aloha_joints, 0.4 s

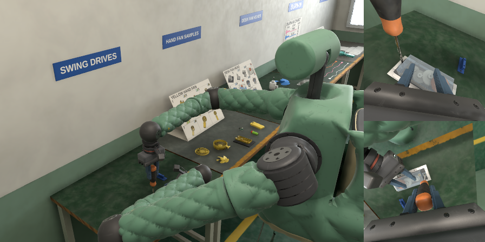R joints 74 29 -84 115 -104 94 -77, 640 15 188, 0 -1 -100, 33 94 0, 29. L joints 62 22 -103 120 3 -104 -74, 620 -56 65, 81 11 -57, 14 -99 0, 48. Torso joints 737. Base. Camera 14 1001 1022, 39 -80 -45, -90 -44 0
[1.081, 0.383, -1.790, 2.093, 0.055, -1.807, -1.285, 0.44, 1.297, 0.514, -1.471, 2.003, -1.813, 1.641, -1.336, 0.26, 0.737, 0.000, 0.000, 0.000]

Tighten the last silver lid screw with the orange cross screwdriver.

[1.080, 0.383, -1.789, 2.092, 0.058, -1.803, -1.284, 0.44, 1.353, 0.518, -1.533, 2.002, -1.781, 1.595, -2.195, 0.00, 0.737, 0.000, 0.000, 0.000]
